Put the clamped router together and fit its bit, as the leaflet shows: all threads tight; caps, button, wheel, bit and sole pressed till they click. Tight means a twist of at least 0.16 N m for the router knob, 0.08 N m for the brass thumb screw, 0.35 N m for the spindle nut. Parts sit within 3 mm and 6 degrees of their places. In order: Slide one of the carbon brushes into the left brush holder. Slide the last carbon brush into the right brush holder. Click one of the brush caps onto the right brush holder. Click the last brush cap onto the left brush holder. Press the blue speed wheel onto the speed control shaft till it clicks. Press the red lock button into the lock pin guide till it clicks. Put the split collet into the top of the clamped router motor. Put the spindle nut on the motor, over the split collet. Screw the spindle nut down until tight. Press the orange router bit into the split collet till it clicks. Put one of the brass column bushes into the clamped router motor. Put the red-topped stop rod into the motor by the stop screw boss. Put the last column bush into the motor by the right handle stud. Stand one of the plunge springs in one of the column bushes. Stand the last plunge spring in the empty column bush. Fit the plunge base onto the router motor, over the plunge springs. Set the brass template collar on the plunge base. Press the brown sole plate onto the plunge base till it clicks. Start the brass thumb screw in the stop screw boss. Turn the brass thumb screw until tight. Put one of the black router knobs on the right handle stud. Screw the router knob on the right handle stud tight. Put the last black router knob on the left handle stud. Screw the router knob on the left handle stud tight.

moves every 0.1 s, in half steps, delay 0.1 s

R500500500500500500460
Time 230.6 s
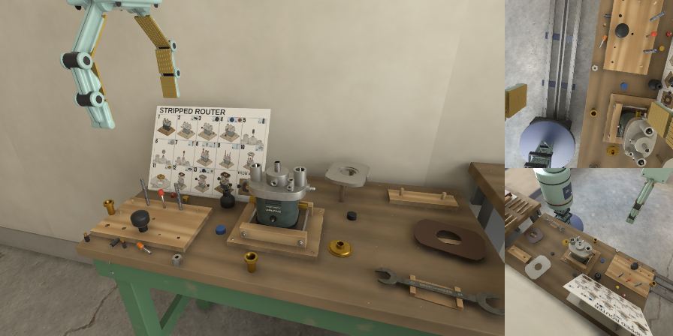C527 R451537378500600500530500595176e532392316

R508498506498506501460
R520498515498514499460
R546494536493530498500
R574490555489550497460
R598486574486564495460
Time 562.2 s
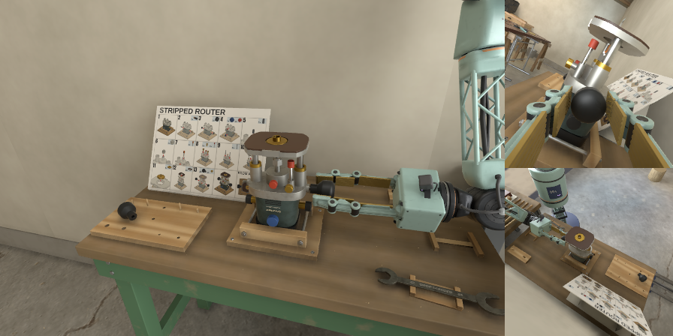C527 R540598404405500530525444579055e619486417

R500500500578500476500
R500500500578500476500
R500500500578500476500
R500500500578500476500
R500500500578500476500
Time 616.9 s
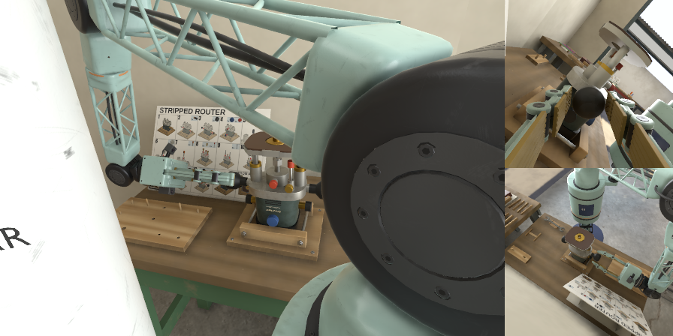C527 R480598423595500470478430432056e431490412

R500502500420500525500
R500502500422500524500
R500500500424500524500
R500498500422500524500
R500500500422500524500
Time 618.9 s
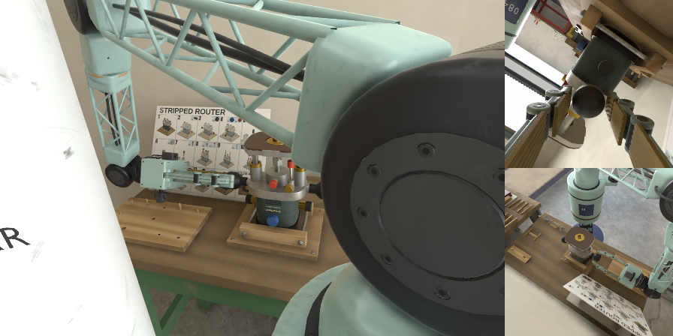C527 R480598423595500470523562574056e431490411

R500500500422500524500
R500500500422500524500
R500500500422500524500
R500500500422500524500
R500500500424500524500
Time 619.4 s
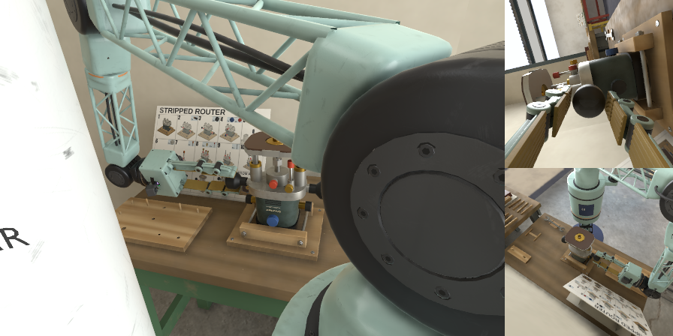C527 R480598423595500470504599513056e431490411

R500500500424500524500
R500500500422500526500
R500500500422500526500
R500500500422500524500
R500500500422500524500
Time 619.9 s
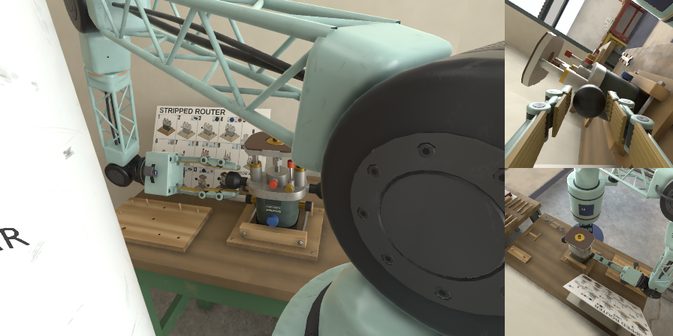C527 R480598423595501470484585451056e431490411

R500500500422500524485
R500500500443500519500
hold
R500500500496500501500
hold
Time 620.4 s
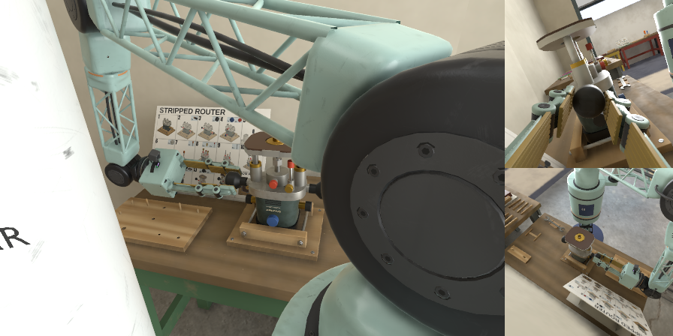C527 R480598423595501470474550417046e431490411

R500500500521500493500
R500500500553500482493
R500500500575500477500
R500500500578500476504
R500500500578500476500
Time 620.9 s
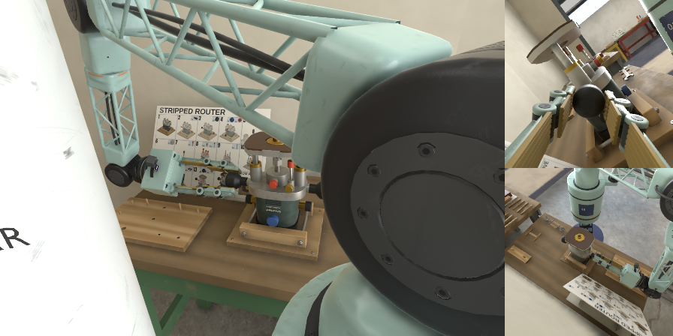C527 R480598423595500470482581444046e431490411

R500500500578500476500
R502500499578500476500
R502500499578500476500
R500500500578500476500
R500500500578500476500
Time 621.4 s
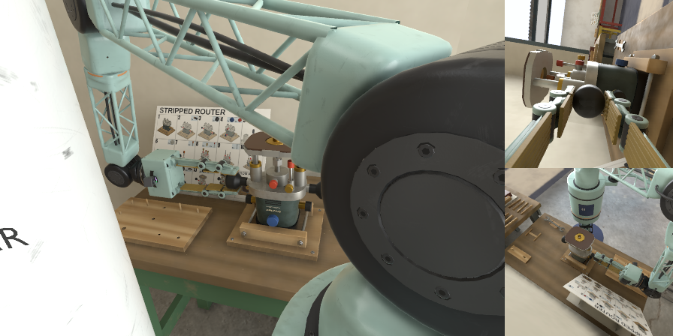C527 R480598423596500470504599513046e431490411

R500500500578500476500
R502500499578500476500
R502500499578500476500
R502500499578500476500
R502500499578500476500
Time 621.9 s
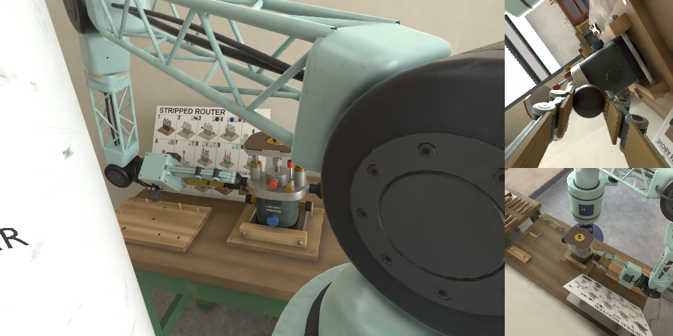C527 R480598423596500471524557579046e430490411

R502500499578500476500
R502500499578502476500
R502500499578502476500
R502500499578500476500
R502500499576502476500
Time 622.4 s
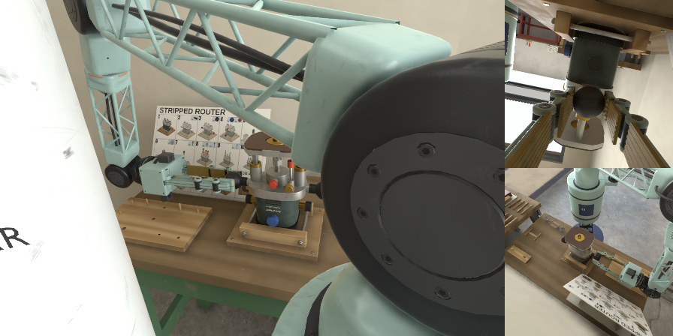C527 R480598423596500470529484594046e431491411

R502500499576502476500
R502500499578500476500
R502500499578500476500
R502500499578502476500
R502500499578500476500
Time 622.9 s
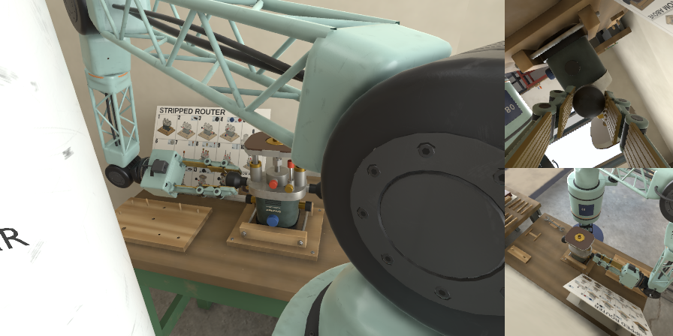C527 R480598423595499470520426564046e431491412

R502500499578500476500
R502500499578500476500
R502500499578500476500
R502500499578500476500
R502500499578500476500
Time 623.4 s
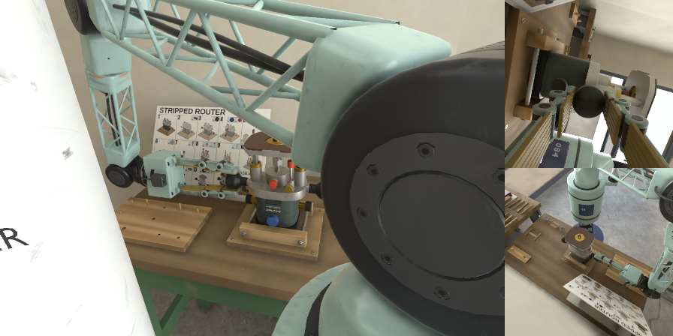C527 R481598423595500470499400498046e431491412

R502500499578500476500
R502500499578500476500
R502500499578500476500
R502500499578500476500
R502500499569500478500
